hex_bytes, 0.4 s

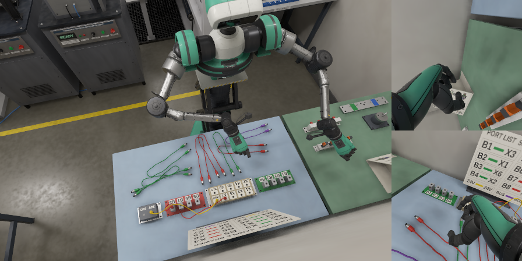R 233 1025 435, 38 92 10, 27 0 -96, 41, tips 15 9 117, 15 85 118, 6 43 74, -10 40 66, -21 39 59. L 752 1037 420, 73 67 12, -16 0 99, 14, tips 17 -26 106, 18 -67 107, 6 -43 74, -10 -40 66, -21 -39 60. Base. Camera 2021, -3 88 47, 100 3 0

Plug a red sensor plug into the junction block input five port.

A21892C2575192D98A91D800800800800800800800800800800800800800800800800800800800800800D83800800800800800800800800800800800800800800800800800800
